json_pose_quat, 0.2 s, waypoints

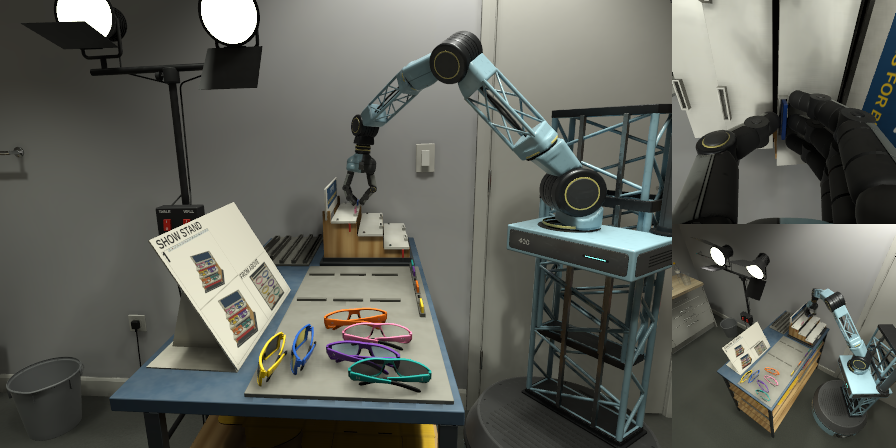R 365 -660 189, 9 -7 -99, 80 -59 12, 9, tips 0 -17 176, 30 14 178, 0 15 179, -30 14 178. Base. Camera 1227 709 452, -47 -85 -22, -87 49 -3
{"arm": {"position": [0.365, -0.660, 0.189], "rotation": [0.052, 0.890, 0.451, 0.026], "gripper": 0.009, "thumb": [0.000, -0.017, 0.176], "index": [0.030, 0.014, 0.178], "middle": [0.000, 0.015, 0.179], "ring": [-0.030, 0.014, 0.178]}, "base": [0.000, 0.000, 0.000]}

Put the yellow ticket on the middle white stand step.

{"arm": {"position": [0.376, -0.620, 0.229], "gripper": 0.012, "thumb": [0.000, -0.019, 0.176], "index": [0.030, 0.016, 0.178], "middle": [0.000, 0.017, 0.178], "ring": [-0.030, 0.017, 0.178]}, "base": [0.000, 0.000, 0.001]}
